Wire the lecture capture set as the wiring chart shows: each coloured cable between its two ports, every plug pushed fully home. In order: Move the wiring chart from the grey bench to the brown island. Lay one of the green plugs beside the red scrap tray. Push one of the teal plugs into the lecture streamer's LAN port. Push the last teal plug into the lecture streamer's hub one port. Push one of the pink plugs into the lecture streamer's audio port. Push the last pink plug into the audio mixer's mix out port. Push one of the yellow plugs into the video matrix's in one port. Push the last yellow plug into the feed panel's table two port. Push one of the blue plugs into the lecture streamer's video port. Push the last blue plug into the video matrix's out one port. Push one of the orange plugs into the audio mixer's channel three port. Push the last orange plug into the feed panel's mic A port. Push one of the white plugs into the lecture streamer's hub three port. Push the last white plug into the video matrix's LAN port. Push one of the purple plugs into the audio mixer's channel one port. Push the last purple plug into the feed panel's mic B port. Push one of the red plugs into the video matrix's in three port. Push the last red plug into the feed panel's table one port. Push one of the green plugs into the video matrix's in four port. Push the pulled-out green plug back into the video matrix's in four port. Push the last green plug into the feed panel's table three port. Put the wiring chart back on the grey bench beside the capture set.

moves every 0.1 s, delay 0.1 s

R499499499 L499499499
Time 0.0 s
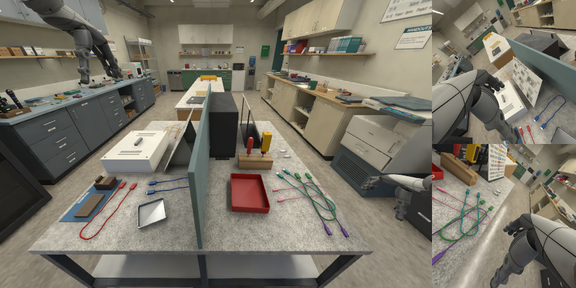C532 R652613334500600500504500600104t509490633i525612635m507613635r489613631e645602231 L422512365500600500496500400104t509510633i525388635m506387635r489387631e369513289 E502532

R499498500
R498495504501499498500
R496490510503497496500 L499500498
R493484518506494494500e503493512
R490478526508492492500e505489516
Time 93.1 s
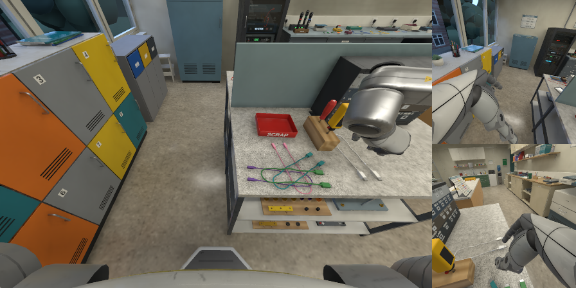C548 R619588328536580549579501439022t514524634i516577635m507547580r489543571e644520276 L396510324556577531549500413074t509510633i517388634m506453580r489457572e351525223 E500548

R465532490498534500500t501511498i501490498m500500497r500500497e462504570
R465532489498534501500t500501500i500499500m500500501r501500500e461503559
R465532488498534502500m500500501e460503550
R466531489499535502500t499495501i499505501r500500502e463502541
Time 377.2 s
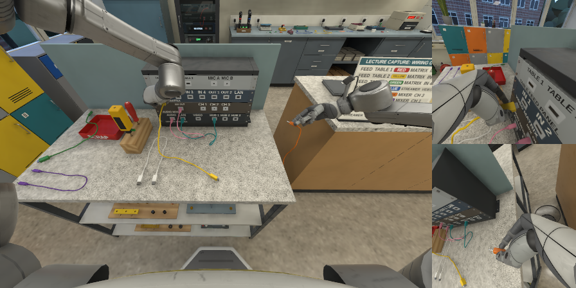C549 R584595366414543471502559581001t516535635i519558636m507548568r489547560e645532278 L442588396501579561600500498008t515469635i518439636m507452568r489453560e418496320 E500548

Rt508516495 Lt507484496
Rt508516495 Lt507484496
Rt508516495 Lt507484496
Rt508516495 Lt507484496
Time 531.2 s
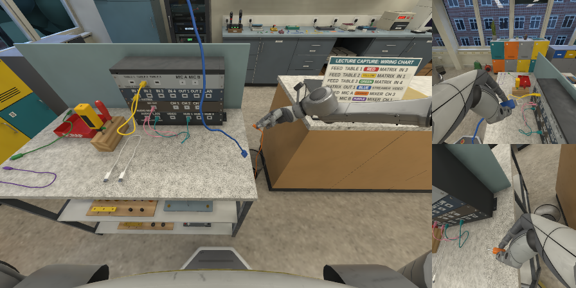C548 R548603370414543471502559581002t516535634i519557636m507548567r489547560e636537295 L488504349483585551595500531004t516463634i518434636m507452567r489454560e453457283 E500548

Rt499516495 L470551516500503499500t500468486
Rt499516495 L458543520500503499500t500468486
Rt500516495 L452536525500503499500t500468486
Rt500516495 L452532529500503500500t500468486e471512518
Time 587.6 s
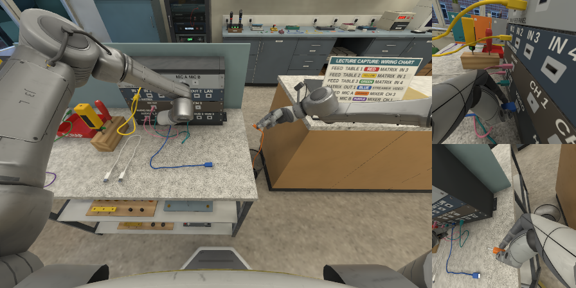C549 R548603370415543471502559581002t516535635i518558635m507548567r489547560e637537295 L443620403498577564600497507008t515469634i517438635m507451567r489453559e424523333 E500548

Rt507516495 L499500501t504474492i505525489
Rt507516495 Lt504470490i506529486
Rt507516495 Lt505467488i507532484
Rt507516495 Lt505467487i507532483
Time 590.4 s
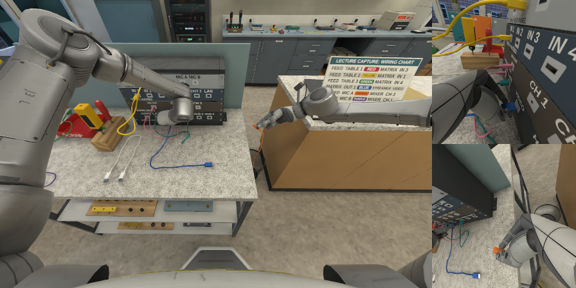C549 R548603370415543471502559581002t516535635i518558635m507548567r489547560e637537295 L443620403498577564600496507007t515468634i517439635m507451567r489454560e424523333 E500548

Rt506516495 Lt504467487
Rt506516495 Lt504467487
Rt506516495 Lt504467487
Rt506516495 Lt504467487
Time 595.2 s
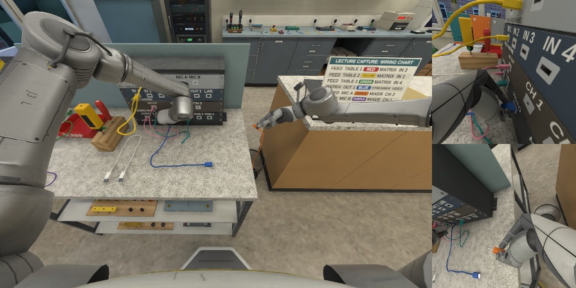C548 R548603370415543471502559581002t516535635i518558635m507548567r489547560e637537296 L442620406499577564600496506007t515468634i517439635m507451567r489454560e424524334 E500548

Rt506516495 Lt504467487
Rt506516495 Lt504467487
Rt506516495 Lt504467487
Rt506516495 Lt504467487
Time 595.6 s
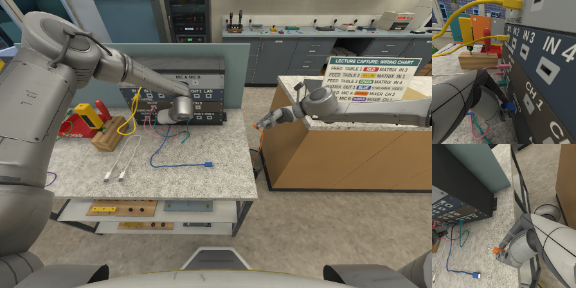C548 R548603370415543471502559581002t516535635i518558635m507548567r489547560e637537296 L442620406499577564600496506007t515468634i517439635m507451567r489454560e424524334 E500548

Rt506516495 Lt504467487
Rt506516495 Lt504467487
Rt506516495 Lt504467487
Rt506516495 Lt504467487
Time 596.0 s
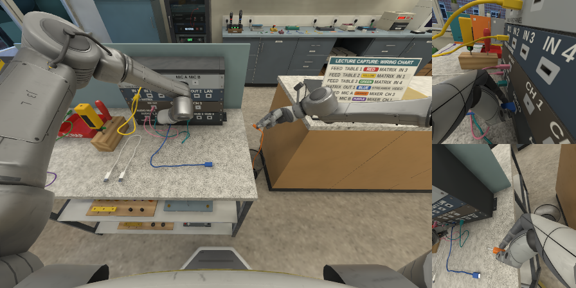C548 R548603370415543471502559581002t516535635i518558635m507548567r489547560e637537296 L442620406499577564600496506007t515468634i517439635m507451567r489454560e424524334 E500548

Rt506516495 Lt504467487
Rt506516495 Lt504467487
Rt506516495 Lt504467487
Rt506516495 Lt504467487
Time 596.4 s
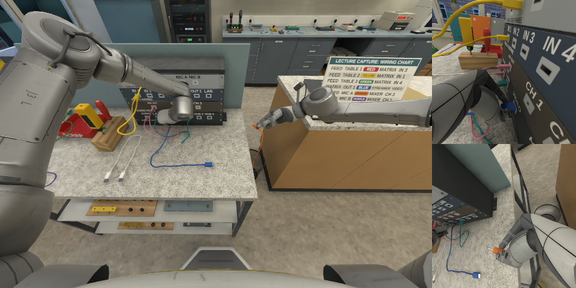C548 R548603370415543471502559581002t516535635i518558635m507548567r489547560e637537296 L442620406499577564600496506007t515468634i517439635m507451567r489454560e424524334 E500548

Rt506516495 Lt504467487
Rt506516495 Lt504467487
Rt505516495 Lt504467487
Rt505516495 Lt504467487
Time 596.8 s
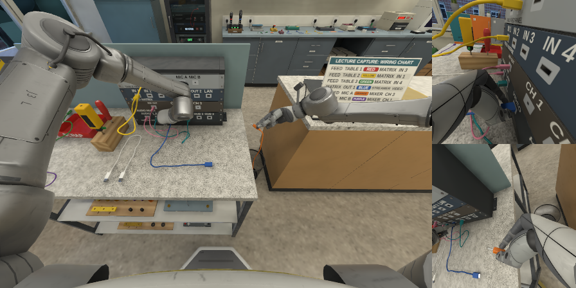C548 R548603370415543471502559581002t516535635i518558635m507548567r489547560e637537296 L442620406499577564600496506007t515468634i517439635m507451567r489454560e424524334 E500548

Rt505516495 Lt504467487
Rt505516495 Lt504467487
Rt505516495 Lt504467487
Rt505516495 Lt504467487
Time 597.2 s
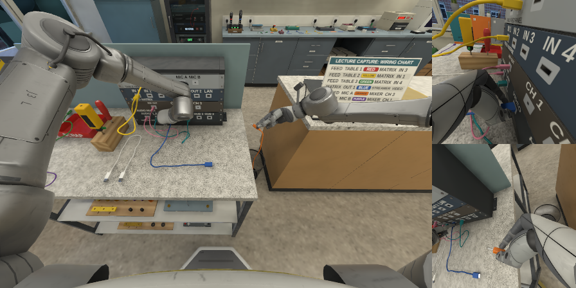C548 R548603370415543471502559581002t516535635i518558635m507548567r489547560e637537296 L442620406499577564600496506007t515468634i517439635m507451567r489454560e424524334 E500548

Rt505516495 Lt504467487
Rt505516495 Lt504467487
Rt505516495 Lt504467487
Rt505516495 Lt504467487
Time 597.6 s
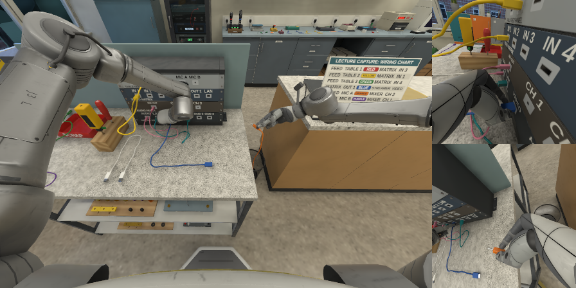C548 R548603370415543471502559581002t516535635i518558635m507548567r489547560e637537296 L442620406499577564600496506007t515468634i517439635m507451567r489454560e424524334 E500548

Rt505516495 Lt503467487
Rt505516495 Lt503467487
Rt505516495 Lt503467487
Rt505516495 Lt503467487
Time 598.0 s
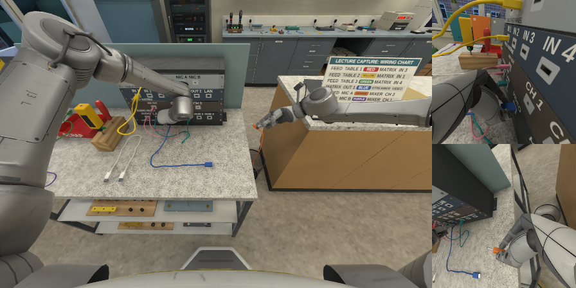C548 R548603370415543471502559581002t516535635i518558635m507548567r489547560e637537296 L442620406499577564600496506007t515468634i517439635m507451567r489454560e424524334 E500548

Rt505516495 Lt503467487
Rt505516495 Lt503467487
Rt505516495 Lt503467487
Rt505516495 Lt503467487
Rt505516495 Lt503467487
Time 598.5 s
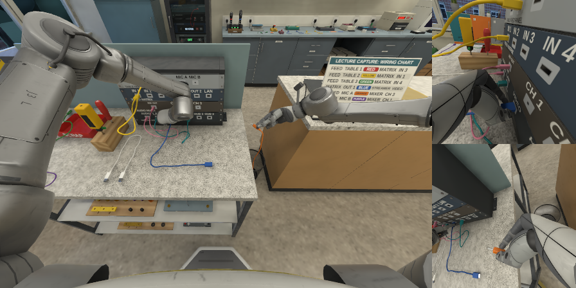C548 R548603370415543471502559581002t516535635i518558635m507548567r489547560e637537296 L442620406499577564600496506007t515468634i517439635m507451567r489454560e424524334 E500548

Rt505516495 Lt503467487
Rt505516495 Lt503467487
Rt505516495 Lt503467487
Rt505516495 Lt503467487
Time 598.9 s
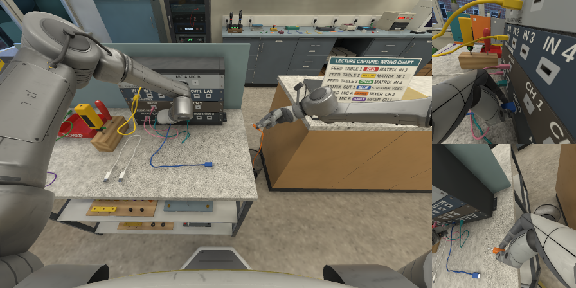C548 R548603370415543471502559581002t516535635i518558635m507548567r489547560e637537296 L442620406499577564600496506007t515468634i517439635m507451567r489454560e424524334 E500548

Rt505516495 Lt503467487
Rt505516495 Lt503467487
Rt505516495 Lt503467487
Rt505516495 Lt503467487
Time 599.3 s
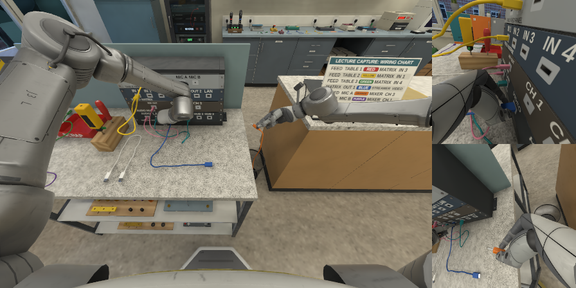C548 R548603370415543471502559581002t516535635i518558635m507548567r489547560e637537296 L442620406499577564600496506007t515468634i517439635m507451567r489454560e424524334 E500548

Rt505516495 Lt503467487
Rt505516495 Lt503467487
Rt505516495 Lt503467487
Rt505516495 Lt503467487
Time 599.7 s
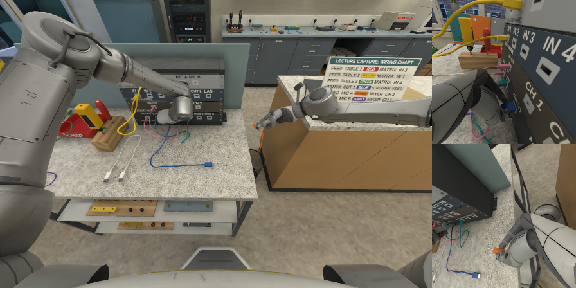C548 R548603370415543471502559581002t516535635i518558635m507548567r489547560e637537296 L442620406499577564600496506007t515468634i517439635m507451567r489454560e424524334 E500548

Rt505516495 Lt503467487
Rt505516495 Lt503467487
Rt505516495 Lt503467487
Rt505516495 Lt503467487
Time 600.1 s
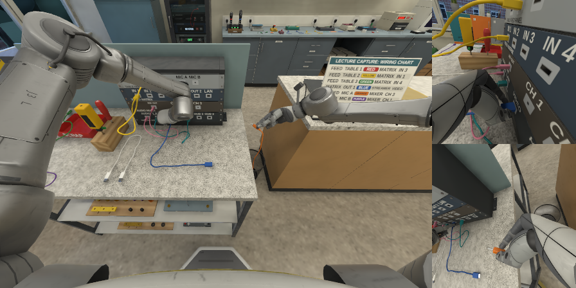C548 R548603370415543471502559581002t516535635i518558635m507548567r489547560e637537296 L442620406499577564600496506007t515468634i517439635m507451567r489454560e424524334 E500548

Rt505516495 Lt503467487
Rt505516495 Lt503467487
Rt505516495 Lt503467487
Rt505516495 Lt503467487
Rt505516495 Lt503467487
Rt505516495 Lt503467487
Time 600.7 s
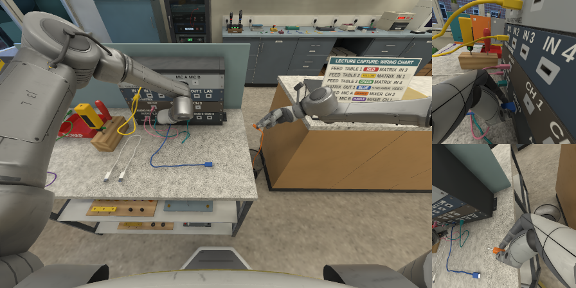C548 R548603370415543471502559581002t516535635i518558635m507548567r489547560e637537296 L442620406499577564600496506007t515468634i517439635m507451567r489454560e424524334 E500548

Rt505516495 Lt503467487
Rt505516495 Lt503467487
Rt505516495 Lt503467487
Rt505516495 Lt503467487
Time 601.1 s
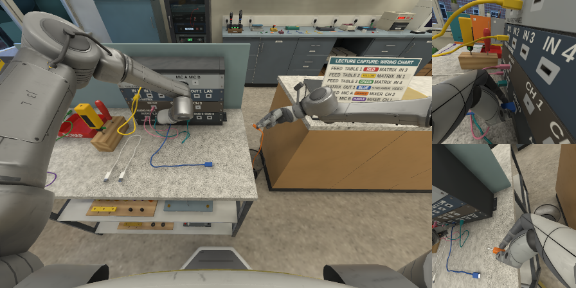C548 R548603370415543471502559581002t516535635i518558635m507548567r489547560e637537296 L442620406499577564600496506007t515468634i517439635m507451567r489454560e424524334 E500548

Rt505516495 Lt503467487
Rt505516495 Lt503467487
Rt505516495 Lt503467487
Rt505516495 Lt503467487
